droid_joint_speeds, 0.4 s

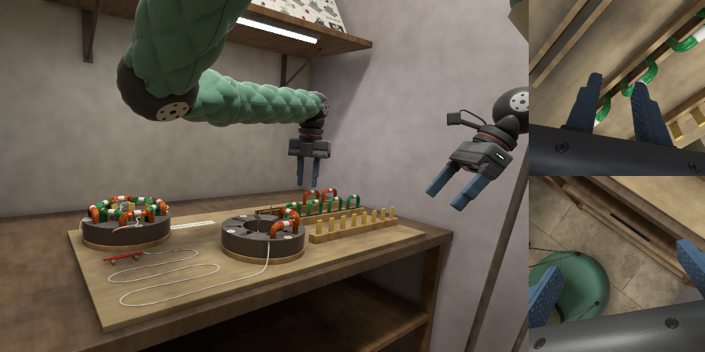R joints -24 22 -3 141 41 -86 -35, 414 -194 994, 27 47 -84, 86 -51 -1, 110. L joints 54 15 -72 85 54 -92 17, 763 -92 962, 0 0 -100, -73 -69 0, 30. Torso joints 930. Base. Camera -12 406 1115, 89 -42 -15, -42 -91 6

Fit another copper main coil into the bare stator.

[0.00, 0.00, 0.00, 0.00, 0.00, 0.00, 0.00, 0.00, 0.18, -0.24, -0.12, -0.45, 0.14, 0.15, -0.82, 0.73, 0.001, 0.000, 0.000, 0.000]
